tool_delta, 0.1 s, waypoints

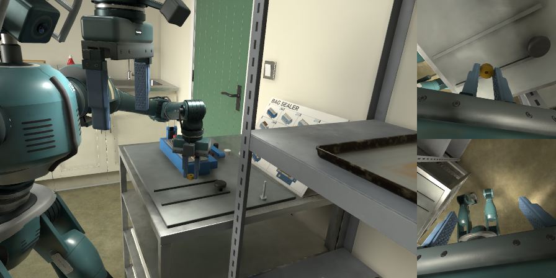R -116 98 408, 0 100 0, -21 0 -98, 110. L -35 399 841, 0 100 -1, 98 0 -21, 24. Base. Camera 481, 2 31 95, 100 -5 0

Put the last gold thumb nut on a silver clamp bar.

R500500499 L537482470500500481476 B500500500
